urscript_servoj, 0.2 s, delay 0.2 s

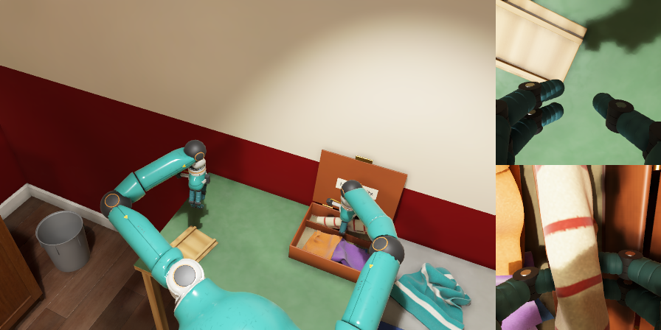R joints 140 35 -111 56 115 -68 41, 696 -50 59, 21 2 -98, 98 7 21, 15, tips 0 -17 129, 12 15 131, -12 16 131. L joints 137 110 -85 107 -71 103 44, 436 422 175, 1 0 -100, 97 26 1, 25, tips 0 21 145, 12 -20 146, -12 -21 146. Torso joints 299. Base. Camera -437 -284 1336, 65 38 -66, 51 -86 0
servoj([2.4357, 0.6158, -1.9363, 0.9859, 2.0106, -1.1842, 0.7101]) # right
rq_move(225) # right
set_thumb([0.000, -0.017, 0.129]) # right
set_index([0.012, 0.015, 0.131]) # right
set_middle([-0.012, 0.016, 0.131]) # right
servoj([2.3865, 1.9142, -1.4767, 1.8735, -1.2362, 1.7894, 0.7663]) # left
rq_move(205) # left
set_thumb([0.000, 0.021, 0.145]) # left
set_index([0.012, -0.020, 0.146]) # left
set_middle([-0.012, -0.021, 0.146]) # left
set_torso([0.299])
set_base([0.000, 0.000, 0.0000])

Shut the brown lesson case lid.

rq_move(195) # right
set_thumb([0.000, -0.025, 0.129]) # right
set_index([0.012, 0.021, 0.131]) # right
set_middle([-0.012, 0.021, 0.131]) # right
set_thumb([0.000, 0.022, 0.145]) # left
set_index([0.012, -0.021, 0.146]) # left
set_base([0.000, 0.000, -0.0001])
